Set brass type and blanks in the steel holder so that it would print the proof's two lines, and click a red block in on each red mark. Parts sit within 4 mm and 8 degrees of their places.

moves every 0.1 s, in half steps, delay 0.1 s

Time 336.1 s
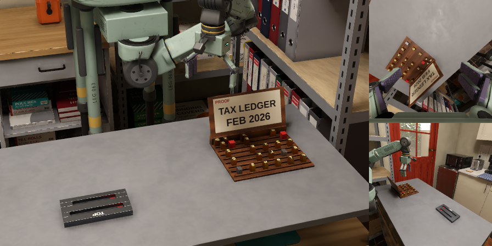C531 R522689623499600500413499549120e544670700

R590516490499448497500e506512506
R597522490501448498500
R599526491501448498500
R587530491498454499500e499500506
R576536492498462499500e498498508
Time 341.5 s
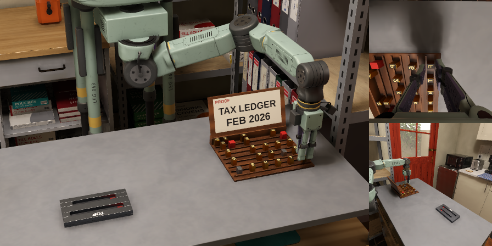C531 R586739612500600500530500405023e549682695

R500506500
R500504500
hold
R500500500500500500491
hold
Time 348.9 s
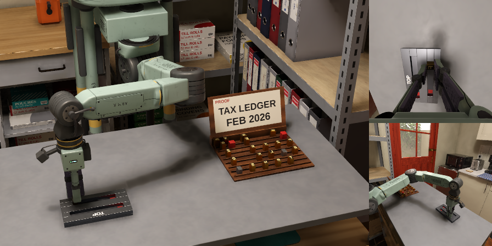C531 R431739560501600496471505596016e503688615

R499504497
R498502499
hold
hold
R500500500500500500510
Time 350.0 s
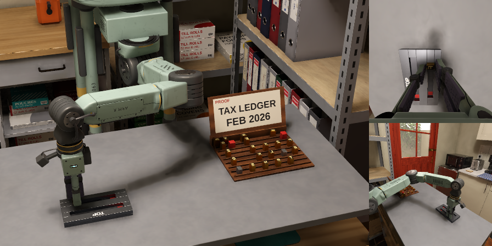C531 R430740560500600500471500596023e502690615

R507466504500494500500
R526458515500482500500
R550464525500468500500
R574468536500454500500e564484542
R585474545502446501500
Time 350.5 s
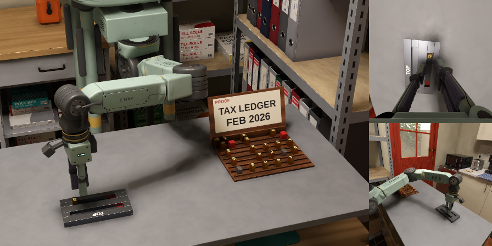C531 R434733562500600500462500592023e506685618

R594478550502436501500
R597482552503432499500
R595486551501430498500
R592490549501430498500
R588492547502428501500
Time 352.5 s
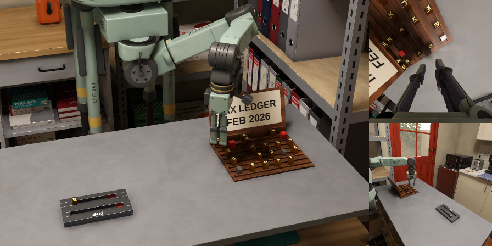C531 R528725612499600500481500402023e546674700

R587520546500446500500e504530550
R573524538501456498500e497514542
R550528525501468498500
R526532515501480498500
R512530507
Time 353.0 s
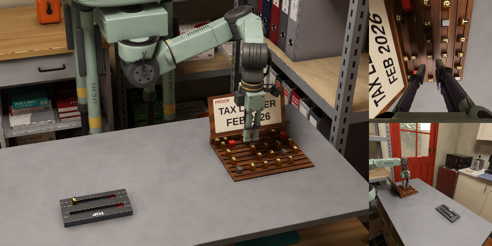C531 R549731623500600500527500404023e547680713

R503522502
hold
R498504499500500500500
hold
hold
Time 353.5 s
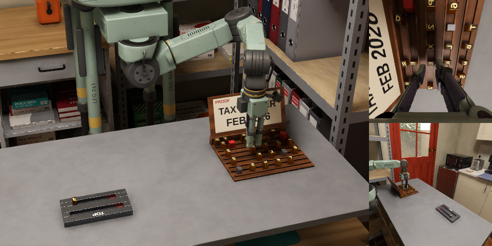C531 R550736624500600500531500405023e547682714

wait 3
R500502500
R500506500
R502510501500502500500
R502510501
R500510500
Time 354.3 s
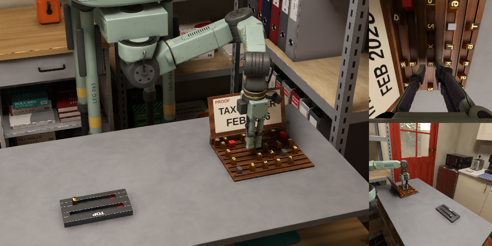C531 R550737624500600500530500405023e547683714

R500510500
R500510500
R500510500
R500508500
R500506500
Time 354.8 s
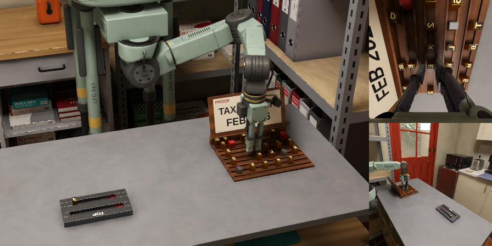C531 R550740624500600500530500405023e548684714

R500504500
hold
hold
R500500500500500500490
hold
hold
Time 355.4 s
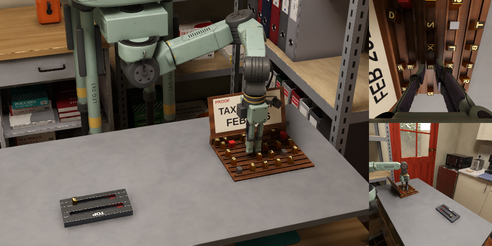C531 R550740624500600500530500405023e548684714

hold
hold
hold
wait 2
R500482500500500500492
R498462499
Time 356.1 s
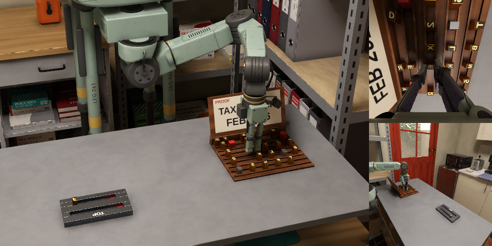C531 R550740624500600500530500405016e548684714

R491448495500506500500
R479448488500516500500
R455456475500532500504
R430464461500546500500
R413474454502556501500
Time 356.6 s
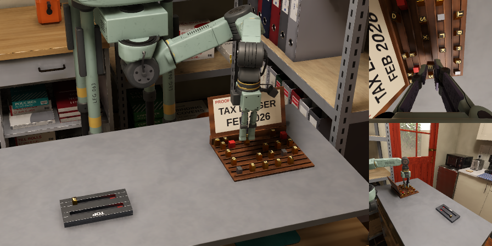C531 R543728620500600500514500401016e547679711

R405480449500564500500
R403486448499570502500e509508422
R408488451499570502500
R413492451499570502500
R413492451500572500500
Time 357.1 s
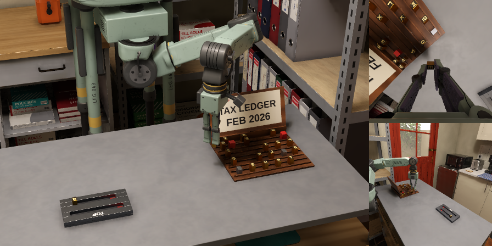C531 R521724608500600500460500408016e548679693

R413494454500572500500
R417496456499572502500
R420498455499570502500
R421498456500570500500
R419498457500570500500
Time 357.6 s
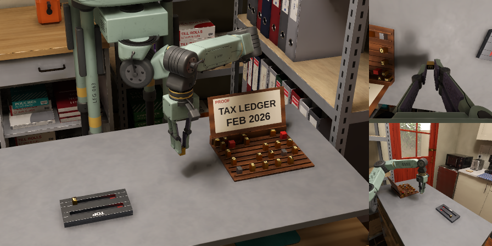C531 R496722595500600500409500458016e546680670

R417500456499572502500
R420502458499570502500
R418502454499572502500e460520416
R415502455497570501500
R413504454497572501500
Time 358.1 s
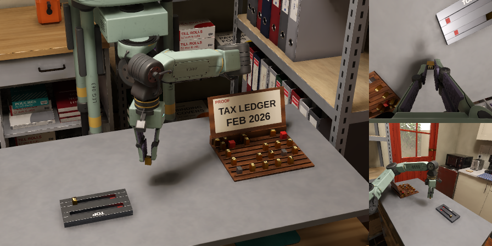C531 R474722583500600501403499523016e537683648

R412506453500572500500e438486434
R411508450500570500500e432482437
R405510449497570501500
R405514449497568501500
R413518451499560502500
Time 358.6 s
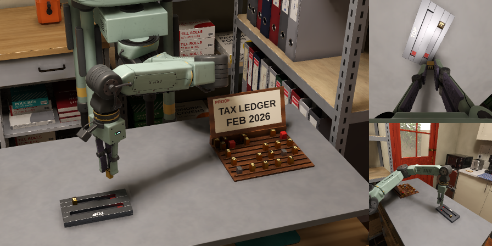C531 R450724570500600501437500577016e519683628

R423522457499550502500
R444524469497536501500
R462526479497526501500
R481524489499514502500
R495520497500506500500
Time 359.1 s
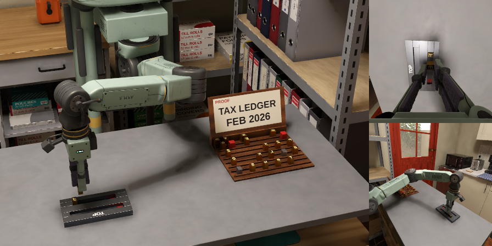C531 R434731561500600500469500595016e504687616

R500512500500502500500
hold
hold
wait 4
R500500500498500499500
R499504502496500500500
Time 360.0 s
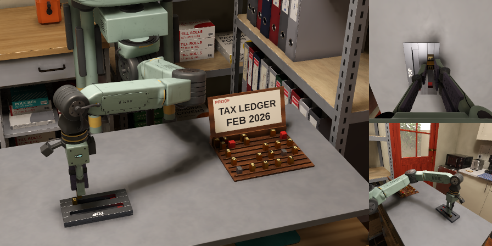C531 R434733561500600500471500596016e503689616

R501508503494500499500
R501510503494500499500
R499510502494500499500
R499510502494500499500
R500510500
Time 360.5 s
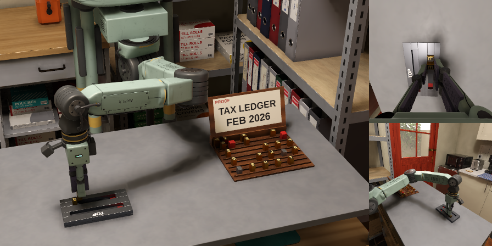C531 R434735562501600495471505596016e505689617

R500510500498500499500
R500510500
R500510500
R500510500502500501500
R500510500504500500500
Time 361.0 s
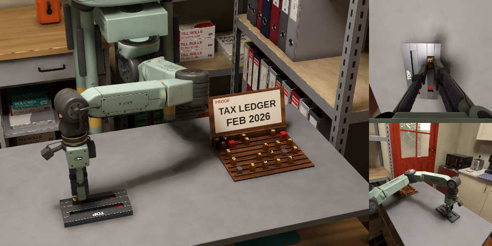C531 R433737562502600493471507595016e506690617

R500510500504500500500
R498508499503500502500
R498504499
R498502499502500501500
R500500500
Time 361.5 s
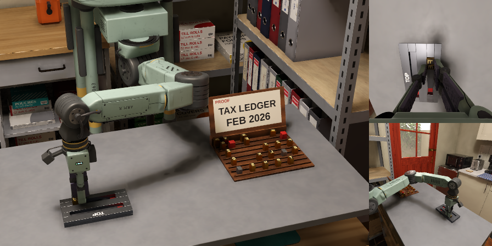C531 R433740561500600496471504596016e506691616

hold
hold
R500500500500500500510
R500500500500500500507
hold
hold
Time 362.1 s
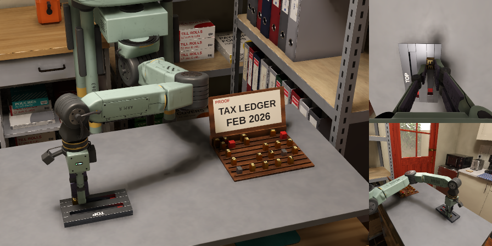C531 R433740561500600497471503596020e505692616

hold
hold
R502482501
R506466501500494500500
R527460508500482500500
R554464518500470500500
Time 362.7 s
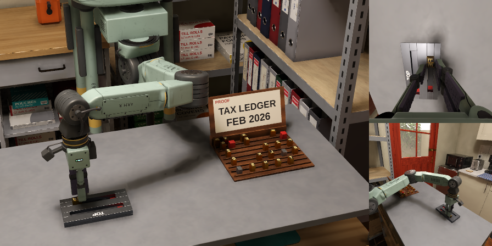C531 R434736561500600497469503595023e505690616

R579468526501458503500
R594472532501446503500
R602478534502438501500
R602484534502434501500
R602488534502432501500e565494568
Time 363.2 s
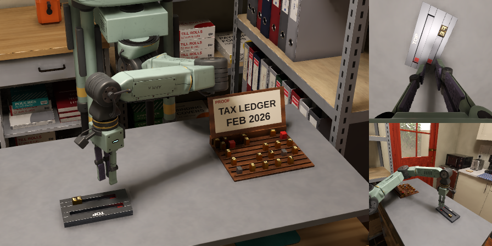C531 R455728568500600497433503574023e521684629

R602490534502430501500
R598492534502430501500
R594492532502430501500
R596492533502428501500
R593494531502430501500
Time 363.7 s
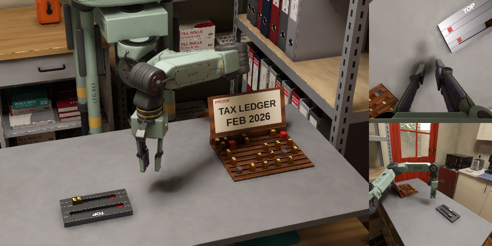C531 R481725577500600497402501519023e536682648

R591496530502430501500
R593498531502430501500
R591498530500432500500
R591498530500430500500
R595500530502428501500
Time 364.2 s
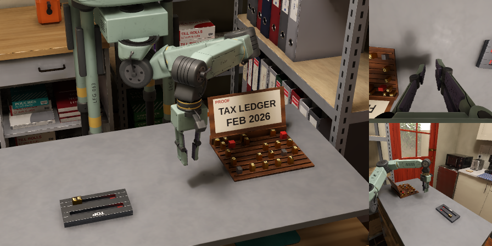C531 R506724586500600498410499456023e544679667

R593502531502430501500
R594502532502430501500e511498554
R601502533500430500500
R604506535500430500500
R601508533503432499500
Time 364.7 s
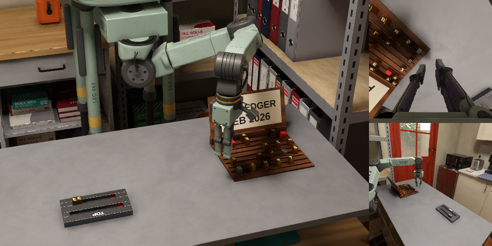C531 R532725595500600499457499410023e547677683

R604510535503434499500
R601514533500440500500
R596520533500446500500
R579524526501458498500
R557530518501470498500
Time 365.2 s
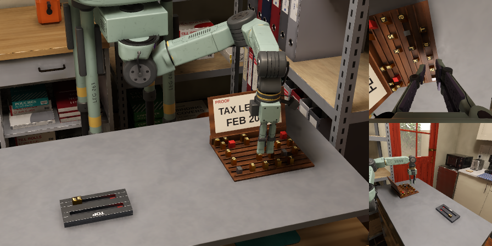C531 R559728604499600500513500401023e548677693

R531532510501480498500
R511528504
R502522501
hold
hold
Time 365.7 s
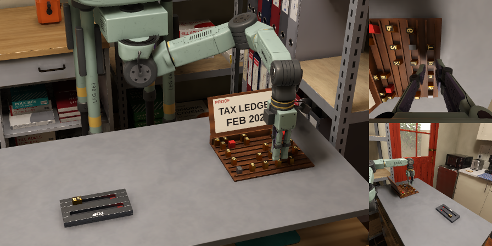C531 R567735606500600500530500404023e549680694

R500500500
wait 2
R500502500
R500506500500498500500
R500510500
R500512500
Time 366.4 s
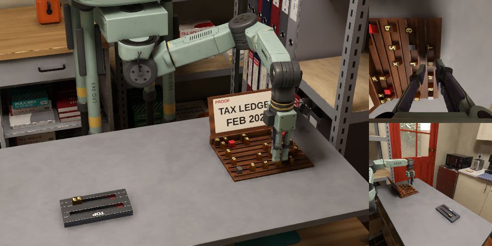C531 R567736606500600500530500405023e549680695

R500512500
R500510500
R500510500
R500510500
R500508500
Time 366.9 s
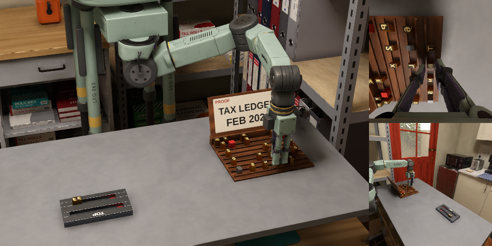C531 R567739606500600500530500405023e549682695

R500506500
R500504500
hold
hold
R500500500500500500490
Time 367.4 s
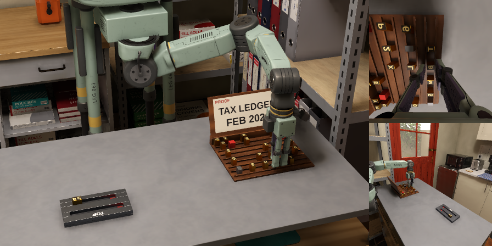C531 R567741606500600500530500405023e550682695

hold
hold
hold
hold
hold
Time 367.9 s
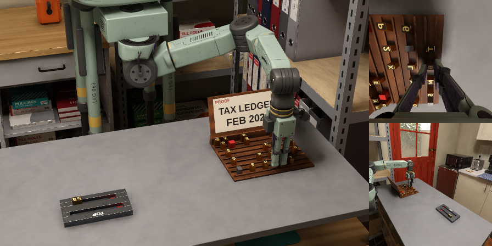C531 R567741606500600500530500405016e550682695

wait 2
R500480500500500500492
R498460499500502500500
R489448496500508500500
R475450491500516500500
R448458483500530500504
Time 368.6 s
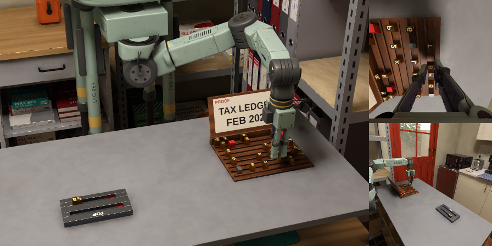C531 R565732606500600500527500404016e549679694

R421466474500544500500
R404474467500556500500e497498473
R396480465500564500500
R394486464502568501500
R398488466501570503500
